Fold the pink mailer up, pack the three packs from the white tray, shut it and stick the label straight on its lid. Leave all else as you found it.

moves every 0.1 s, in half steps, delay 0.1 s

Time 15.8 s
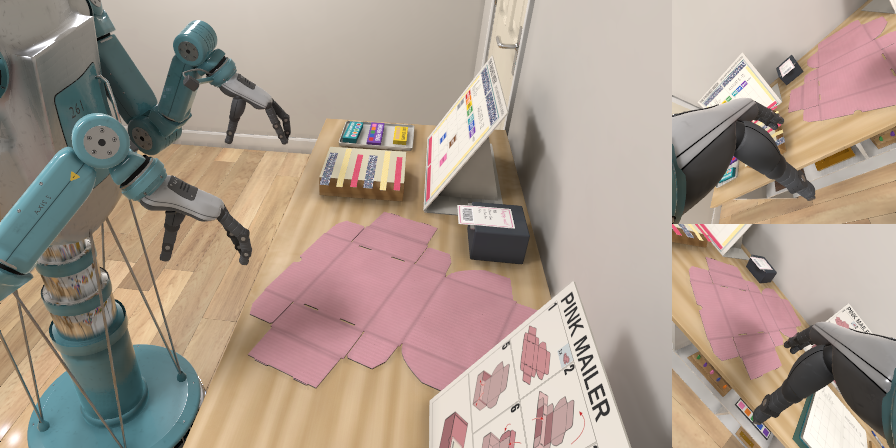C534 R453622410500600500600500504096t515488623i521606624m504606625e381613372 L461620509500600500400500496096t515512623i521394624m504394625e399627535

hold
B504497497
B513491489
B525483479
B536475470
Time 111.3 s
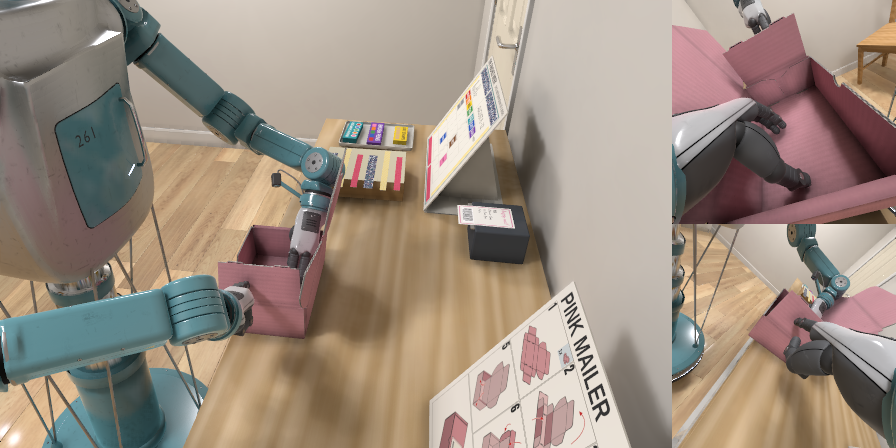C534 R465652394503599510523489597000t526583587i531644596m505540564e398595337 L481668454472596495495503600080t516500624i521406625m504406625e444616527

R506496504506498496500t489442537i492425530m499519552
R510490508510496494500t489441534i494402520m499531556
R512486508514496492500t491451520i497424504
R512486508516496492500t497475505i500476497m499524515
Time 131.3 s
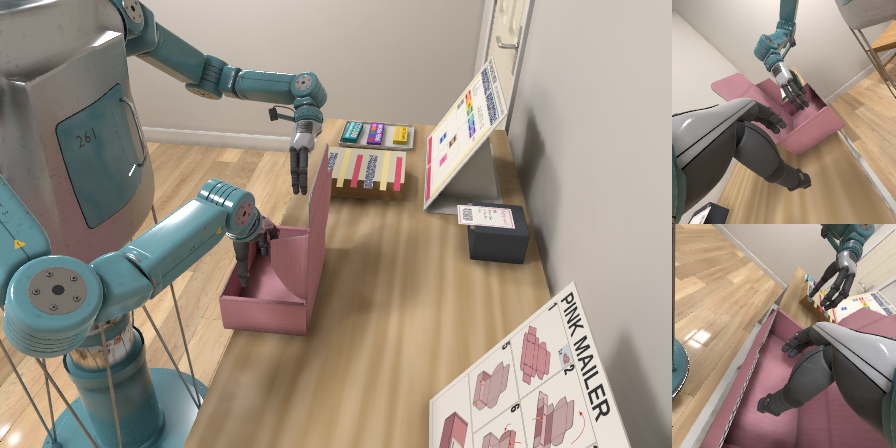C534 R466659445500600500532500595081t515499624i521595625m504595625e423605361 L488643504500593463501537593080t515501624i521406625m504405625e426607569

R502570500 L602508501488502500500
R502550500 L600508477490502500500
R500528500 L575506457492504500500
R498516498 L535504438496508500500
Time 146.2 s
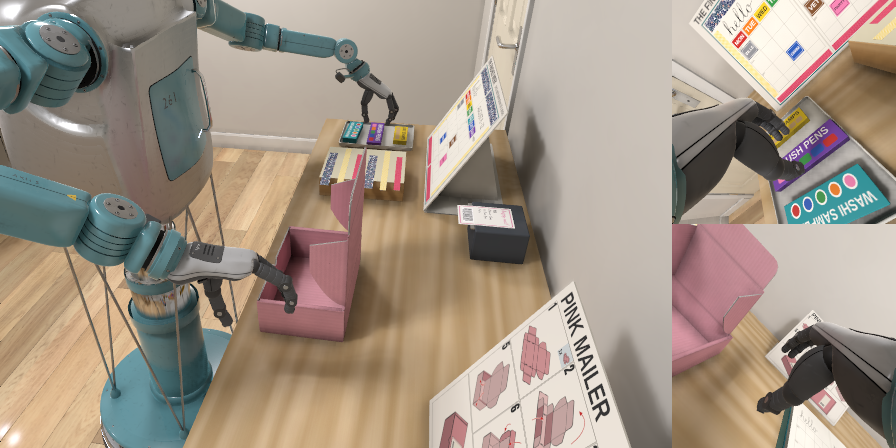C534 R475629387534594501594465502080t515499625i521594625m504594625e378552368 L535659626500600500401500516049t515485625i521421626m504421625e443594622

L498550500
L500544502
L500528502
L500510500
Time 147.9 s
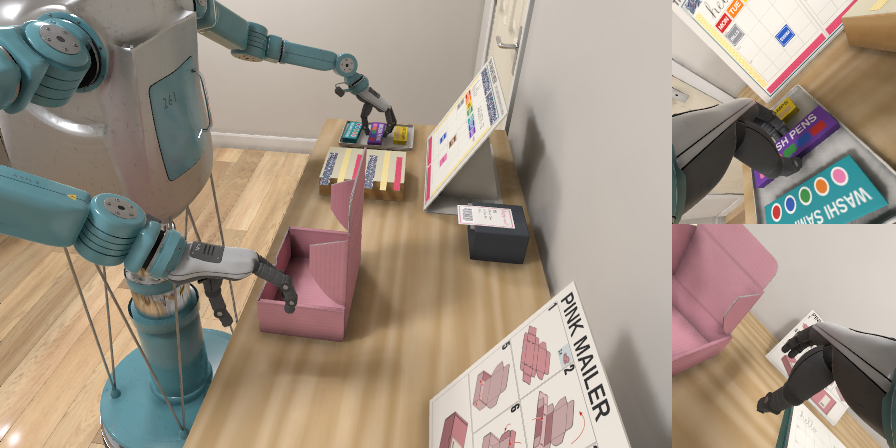C534 R475629387534594501594466502080t515499625i521594625m504594625e378552368 L535668626500600500401500516037t515478624i521427625m504426625e445599619

L500484500
L500458500
L500434500
L498420498
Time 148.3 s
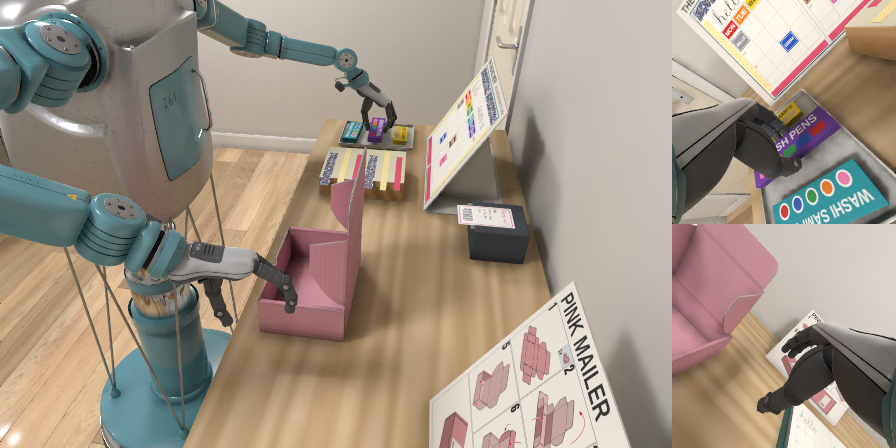C534 R475629387534594501594466502080t515499625i521594625m504594625e378552368 L535660626500600500401500516036t515478624i521427626m504427625e443595622

L494418484
L485426460500502500500
L475444432500504500500
L465470410498504500500
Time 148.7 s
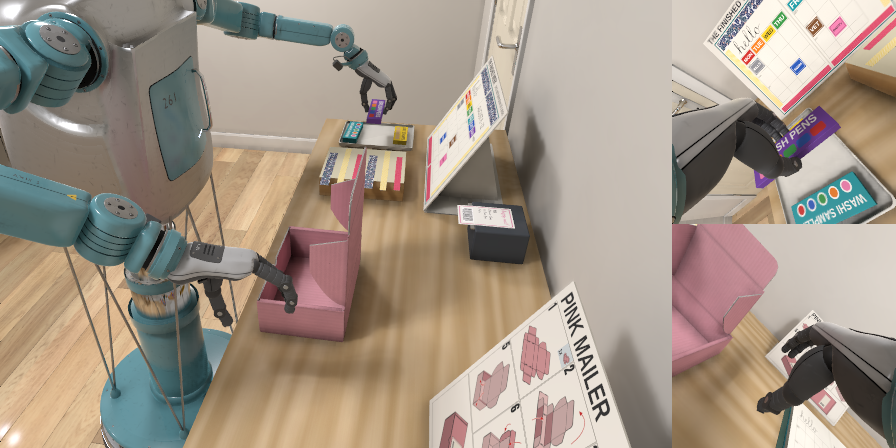C534 R475629387535594501594465502080t515499625i521594625m504594625e378552368 L532645618500600501402500517036t515478624i521427626m504427625e438585628

L461488397498504500500
L461494393498504502500
L461494393498504502500
L459494393498504500500
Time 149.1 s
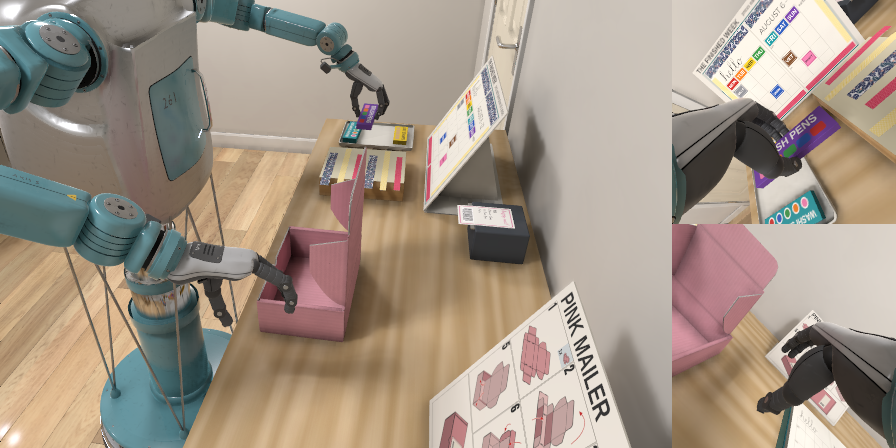C534 R475629387534594501594466502080t515499625i521594625m504594625e378552368 L524643596500600500402500520036t515478624i521427626m504427625e435582630

L459496393498504500500
L461494393500504500500
L461494393500504500500
L461494393500504500500
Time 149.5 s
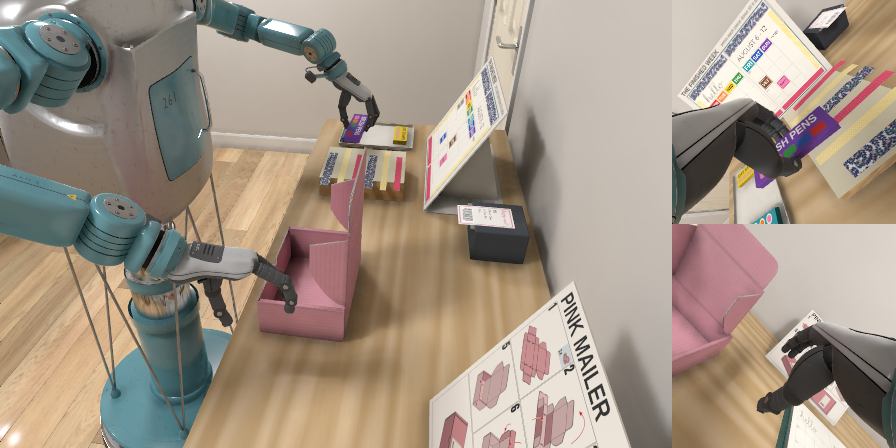C534 R475629387534594501594466502080t515499625i521594625m504594625e378552368 L516642573500600501403500523036t515478624i521427626m504427625e436591626

L461494393498504502500
L461494393498506502500
L461494395
L461494395500504500500
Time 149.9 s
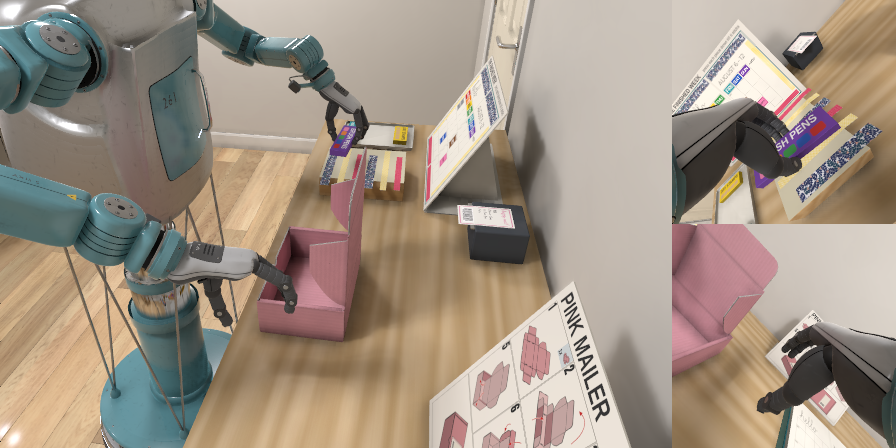C534 R475629387534594501594466502080t515499625i521594625m504594625e378552368 L507640551500600500403500526036t515478624i521427626m504427625e441605616

L461494393500504500500
L461496393500504500500
L459496393500504500500
L459494393500506500500
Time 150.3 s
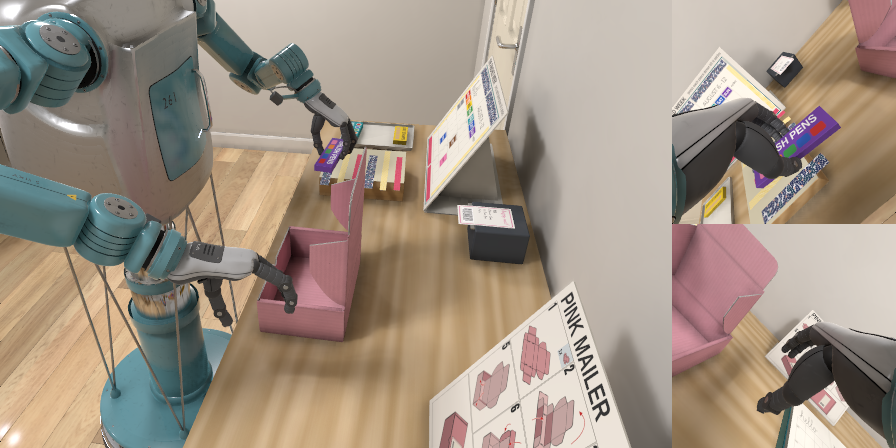C534 R475629387534594501594466502080t515499625i521594625m504594625e378552368 L499639528500600500404500528036t515478624i521427626m504427625e448618598

L461494393
L461494395500504502500e527528400
L461494395e523522400
L461496393498504500500e517516398
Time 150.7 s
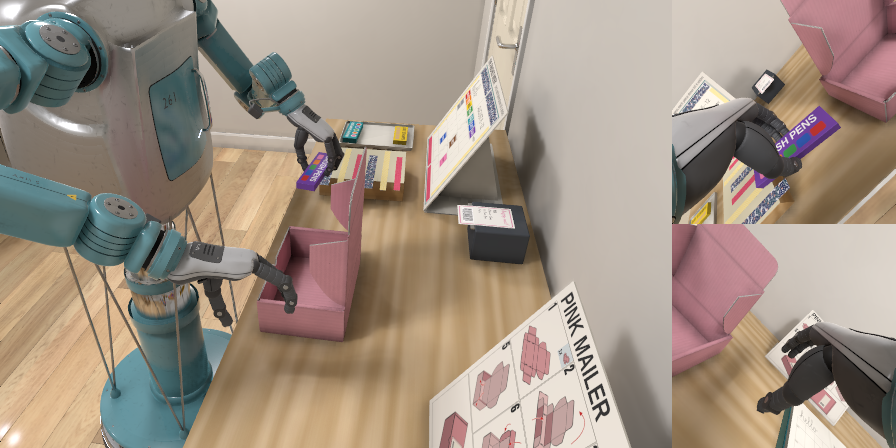C534 R475629387534594501594466502080t515499625i521594625m504594625e378552368 L491638506500600500405500531036t515478624i521427626m504427625e454624577

L465496392498502500500
L469498392500498500500
L473500390500494500500
L477502390500490500500e499488394
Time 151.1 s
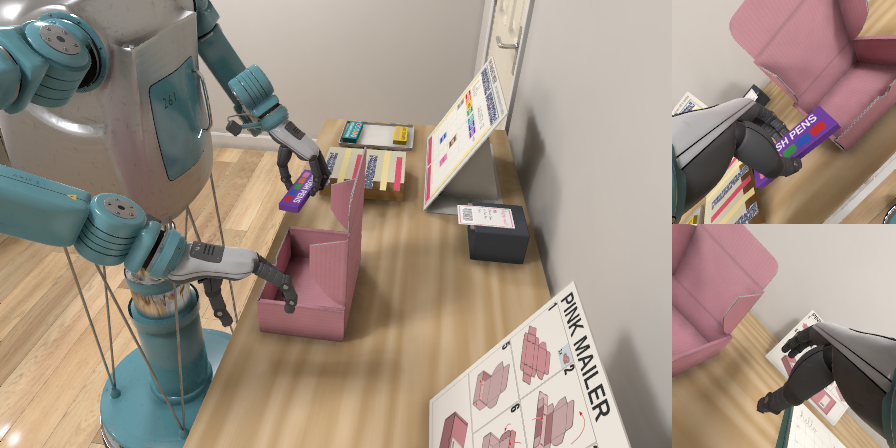C534 R475629387534594501594466502080t515499625i521594625m504594625e378552368 L484638483500600500404500529036t515478624i521427626m504427625e455626553

L479502390498488500500e515472400
L481504390498488500500e529456406
L491508392498488500500e533444412
L505514396498488500500e531436416
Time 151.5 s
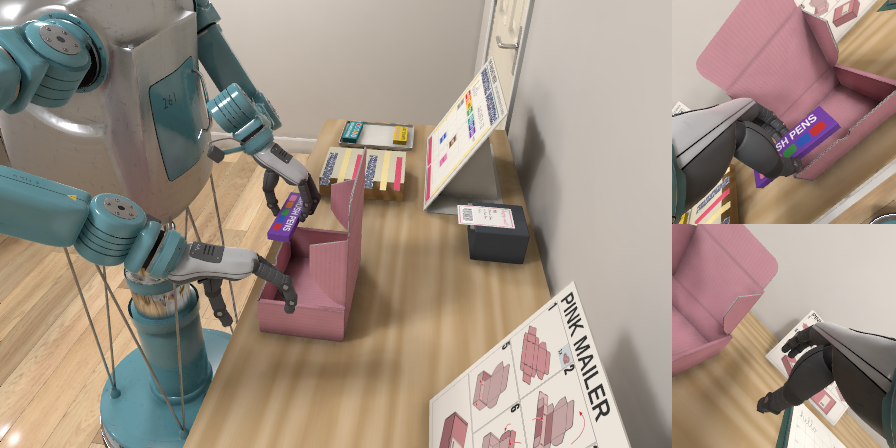C534 R475629387534594501594466502080t515499625i521594625m504594625e378552368 L481639460500600500402500521036t515478624i521427626m504427625e460617533

L527526414498492500500e533436436
L555540443498496500500e538442464
L560556469e538454486
L544574487e526472496
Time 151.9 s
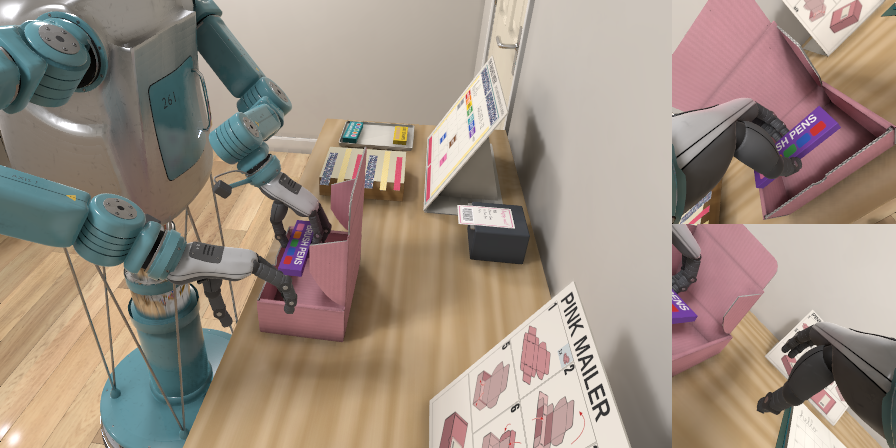C534 R475629387534594501594466502080t515499625i521594625m504594625e378552368 L490647446500600501401500516036t515478624i521427626m504427625e467605523

L522582494e506494500
L510582500
L502570502
L500552502
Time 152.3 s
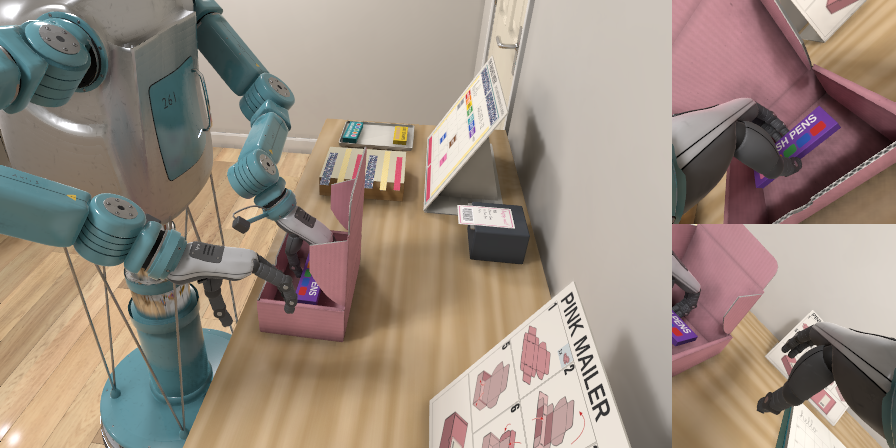C534 R475629387534594501594466502080t515499625i521594625m504594625e378552368 L493663445500600500401500517036t515478624i521427626m504427625e465606523

L500532500
L500514500
hold
hold
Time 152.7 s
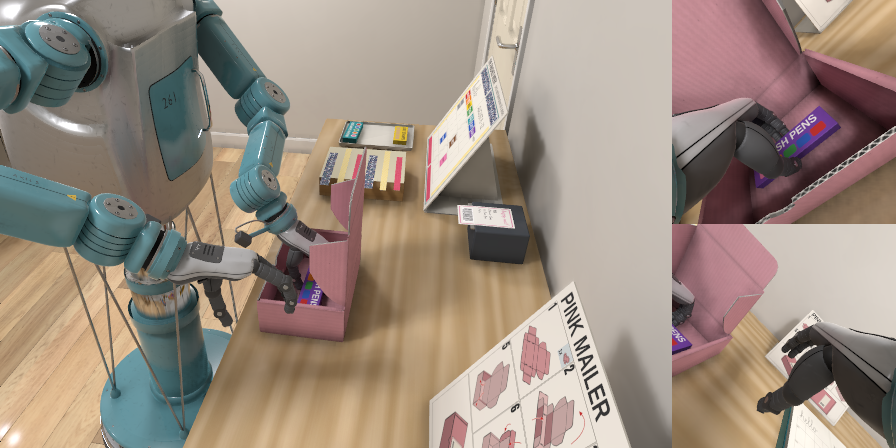C534 R475629387534594501594466502080t515499625i521594625m504594625e378552368 L493667445500600500401500517036t515478624i521427626m504427625e464607522

hold
Lt501490498i500506499m500503499
Lt501500500i500501500m500501500
Lt500501500i500499500m500499500
Lt500501500i500498500m500498500
Lt500501500i500498500m500497500
Lt500502500i500497500m500497500
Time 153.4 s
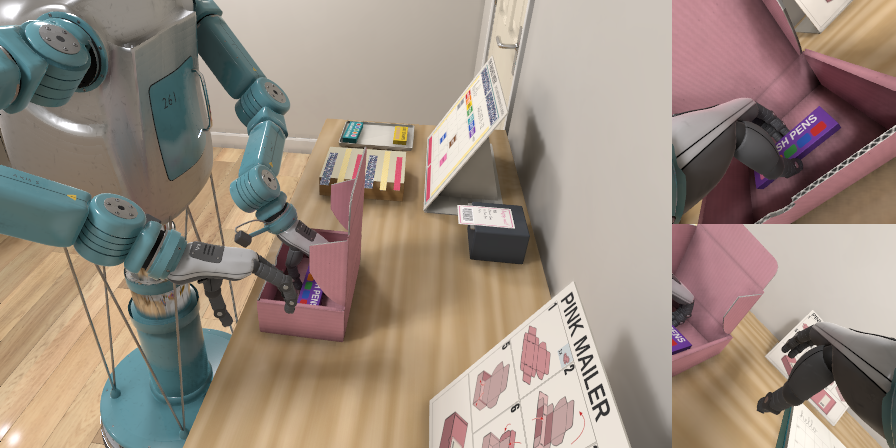C534 R475629387534594501594465502080t515499625i521594625m504594625e378552368 L493667445500600500401500517041t515481624i521425626m504425626e464607522

Lt500505500i500496500m500496500
Lt500504500
Lm500499500
hold
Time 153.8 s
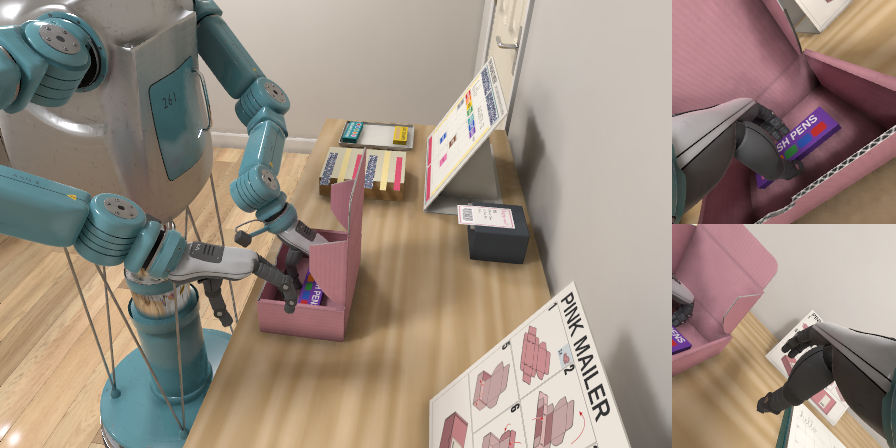C534 R475629387534594501594466502080t515499625i521594625m504594625e378552368 L493667445500600500401500517049t515485624i521421626m504421626e464607522

hold
hold
L500482500
L500452500
L498424502
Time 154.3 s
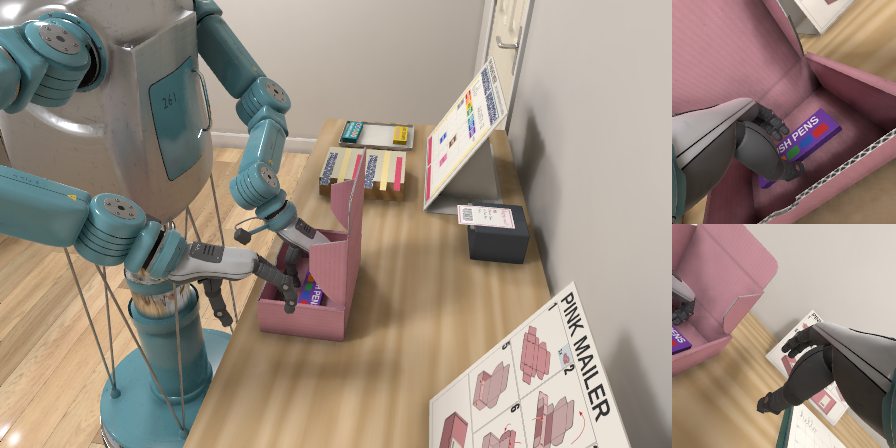C534 R475629387534594501594466502080t515499625i521594625m504594625e378552368 L492663445500600500401500517049t515485624i521421626m504421626e465606523

L496408502e536462502
L478410508e540456503
L450420519e530468506
L439440541502502500500e530478522
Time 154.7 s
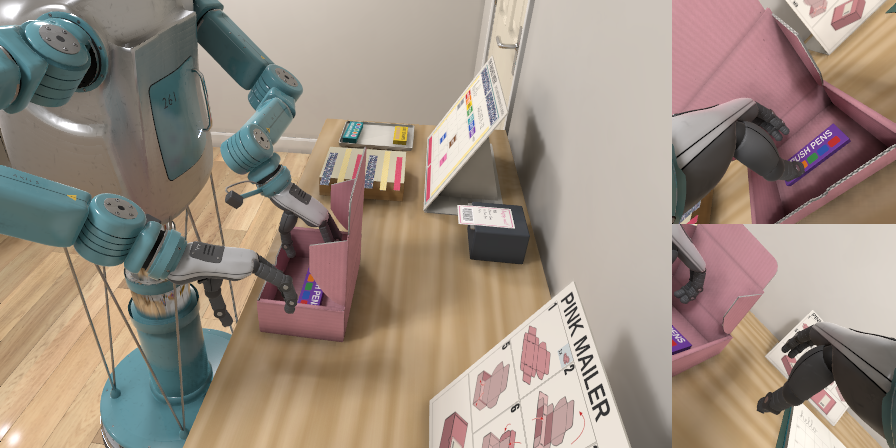C534 R475629387534594501594466502080t515499625i521594625m504594625e378552368 L487645447500600499401500517049t515485624i521421626m504421626e472600525

L449460569502506500500e535488548
L475478594502508502500e539500577
L499490606502512502500e537504598
L513494608502512502500e533500610
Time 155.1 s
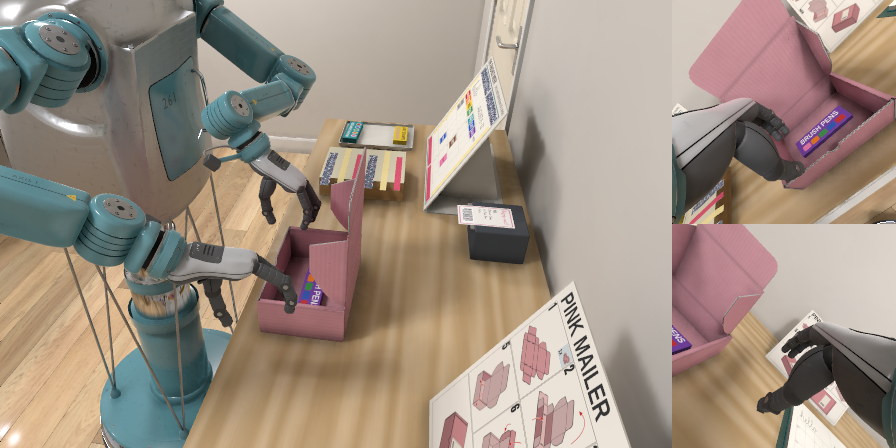C534 R475629387535594501594465502080t515499625i521594625m504594625e378552368 L481638465501600499403501523049t515485624i521421626m504421626e480599540

L517496610502512502500e525496616
L519498610502512502500e516492622
L519502610502510500500e506486624
L521502608e496482624
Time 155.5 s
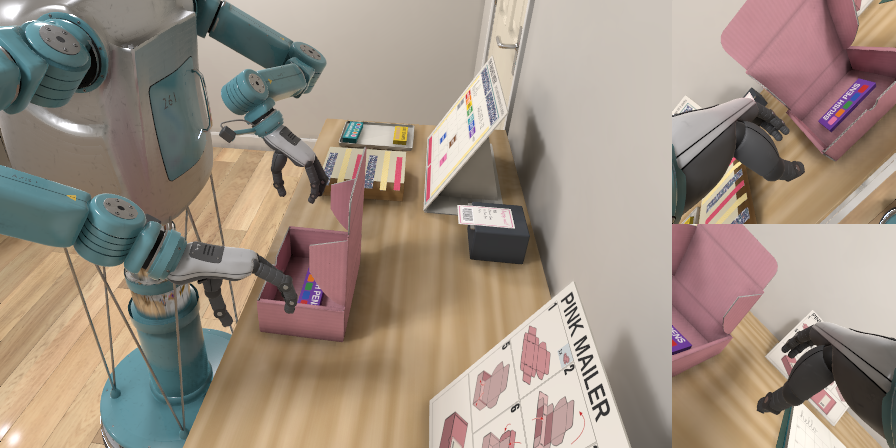C534 R475629387535594501594465502080t515499625i521594625m504594625e378552368 L485638488500600500405501531049t515485624i521421626m504421626e484597565

L523504608500502502500e484480624
L525506608
L525508608
L525508606502498500500
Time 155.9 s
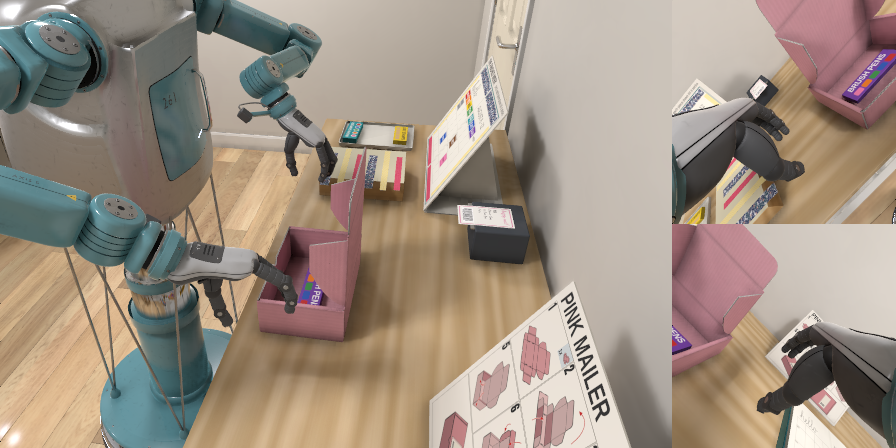C534 R475629387535594501594465502080t515499625i521594625m504594625e378552368 L490639511500600499405500532049t515485624i521421626m504421626e478592592

L525508606502496500500
L527508606500496500500
L527508608
L525508608500498500500
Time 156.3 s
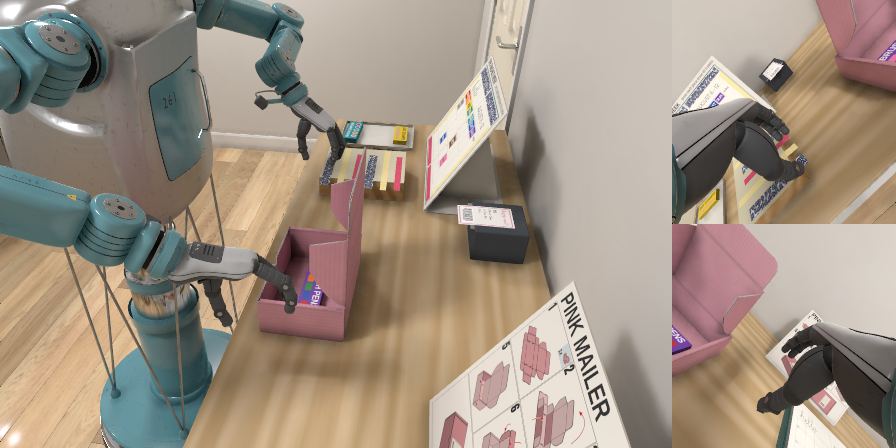C534 R475629387535594501594465502080t515499625i521594625m504594625e378552368 L495640533500600500405500530049t515485624i521421626m504421626e464584614

L525508606500496500500
L527508606
L527506606500496500500
L527506608
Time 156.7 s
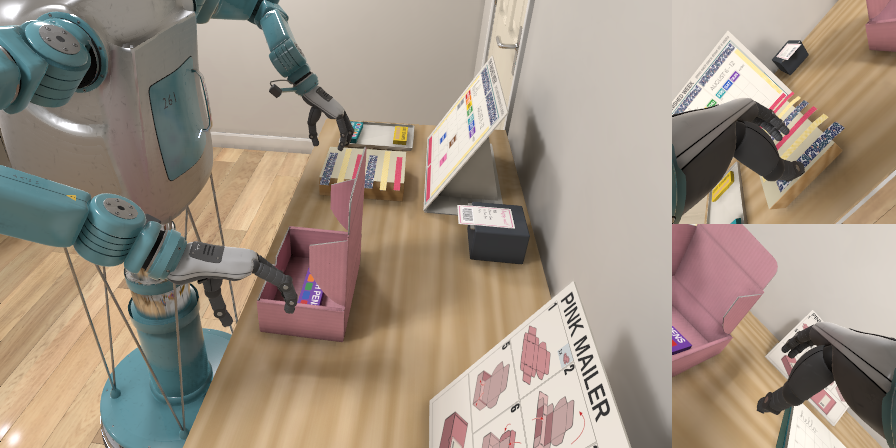C534 R475629387535594501594465502080t515499625i521594625m504594625e378552368 L501642556500600499404500528049t515485624i521421626m504421626e448573628

L525508608
L525508608502498500500
L527506606502496500500
L527506606500496500500
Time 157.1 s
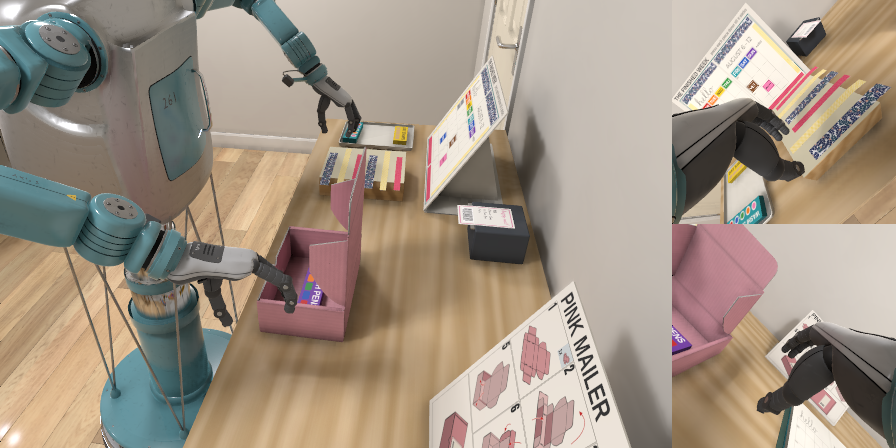C534 R475629387535594501594465502080t515499625i521594625m504594625e378552368 L506643579500600500403500526049t515485624i521421626m504421626e436564633

L527508606
L527508608500498500500
L527508608500496500500
L525508606
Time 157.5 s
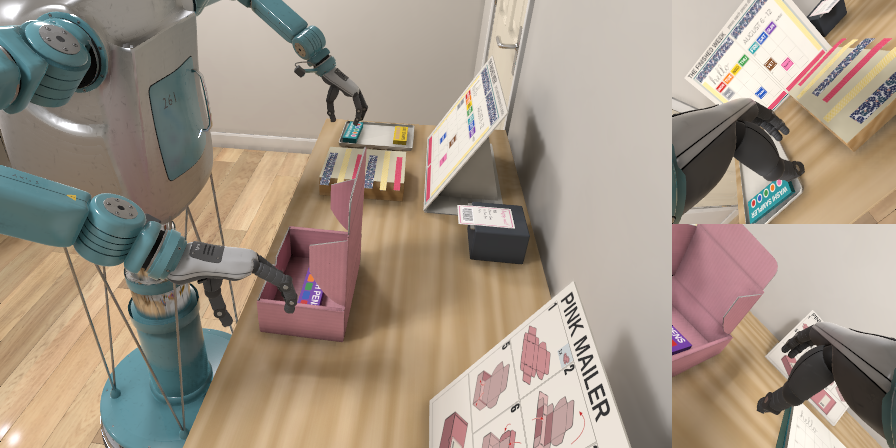C534 R475629387535594501594465502080t515499625i521594625m504594625e378552368 L511645602499600499403500524049t515485624i521421626m504421626e432560634

L525506606502498498500
L525510606502498498500
L525516602500498500500
L519532578500498500500
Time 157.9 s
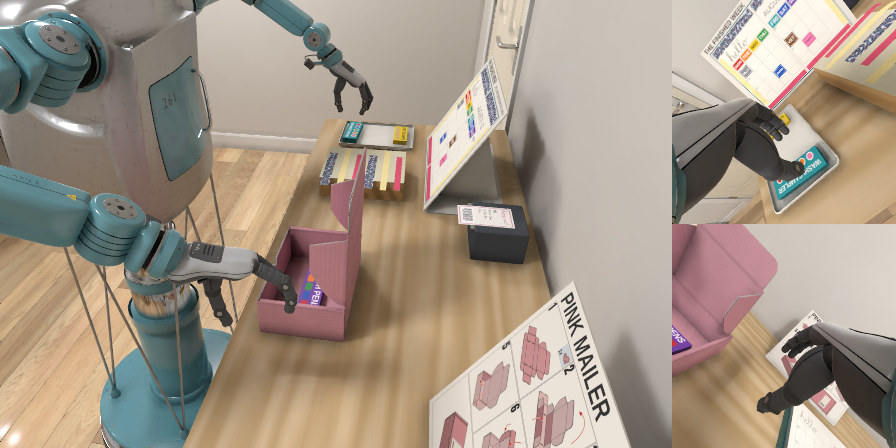C534 R475629387535594501594465502080t515499625i521594625m504594625e378552368 L516647624500600500403500522049t515485624i521421626m504421626e433561634

L511554542
L502556514
L500530504
hold
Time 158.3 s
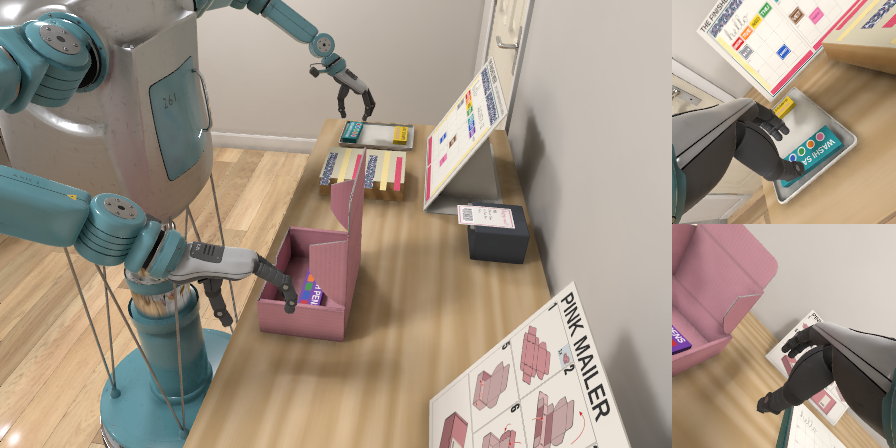C534 R475629387534594501594466502080t515499625i521594625m504594625e378552368 L518656630500600500402500522049t515485624i521421626m504421626e437566632

hold
hold
L498520498
L496540498
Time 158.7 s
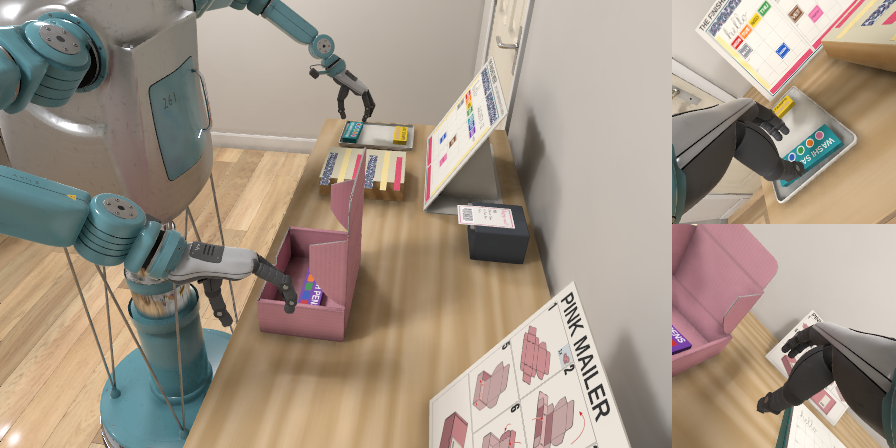C534 R475629387534594501594466502080t515499625i521594625m504594625e378552368 L518658630500600500402500522049t515485624i521421626m504421626e438567632

L496550500
L498546500
L498528500
hold
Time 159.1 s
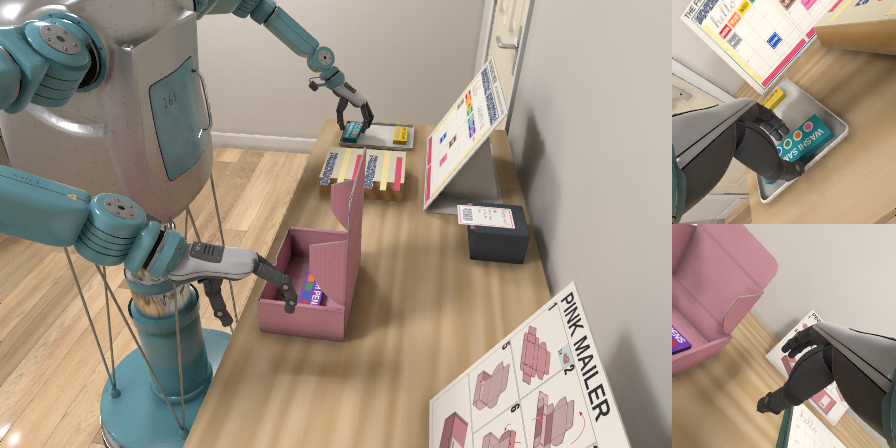C534 R475629387534594501594466502080t515499625i521594625m504594625e378552368 L517667629500600500402500522049t515485624i521421626m504421626e440572631

hold
L500502500
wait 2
Lt500495500i500505500m501506500
hold
Lt500495500i500506500
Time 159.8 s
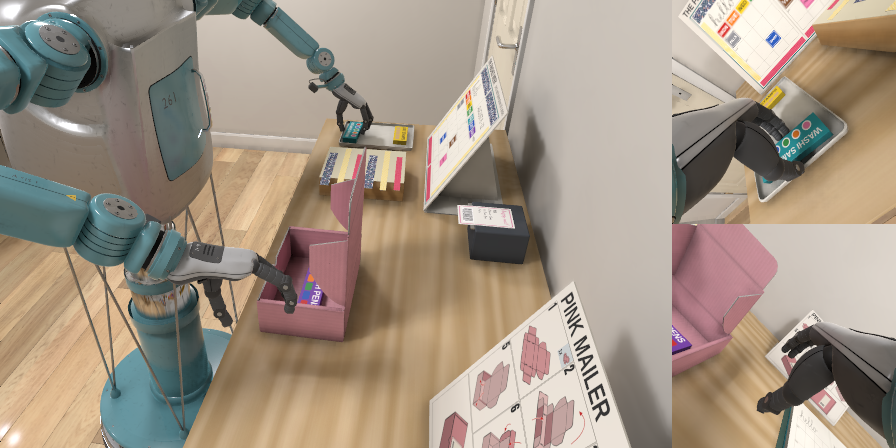C534 R475629387534594501594465502080t515499625i521594625m504594625e378552368 L517667630500600500402500522046t515484624i521423626m504424626e440572631

Lt500495500i500506500m500506500
Lt500501500i500506500m500506500
Li500507500m500501500
Lt500492499i500505499m500501499
